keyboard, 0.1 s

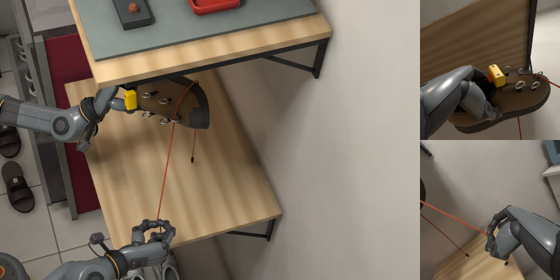R -37 1406 791, 22 24 94, 97 2 -24, 0, tips 17 40 107, 24 49 108, 6 45 63, -14 42 56. L -67 1209 1019, 100 -2 7, 4 95 -32, 58, tips 18 -9 124, 27 -81 125, 6 -86 125, -16 -88 121. Camera 1558, 4 81 59, 100 -5 0

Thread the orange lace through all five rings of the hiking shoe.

L> x15
